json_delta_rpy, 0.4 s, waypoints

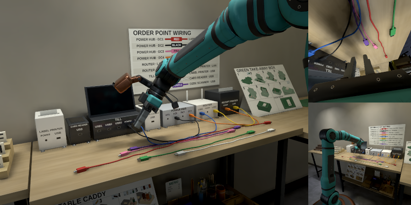R 724 196 88, 8 56 -82, -99 14 0, 23. Camera -97 413 330, 93 -32 -19, -34 -94 -5

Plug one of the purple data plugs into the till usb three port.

{"arm": {"position": {"x": -26.5, "y": 14.2, "z": -20.0}, "rotation": {"roll": 0.1, "pitch": 0.2, "yaw": 13.5}}}
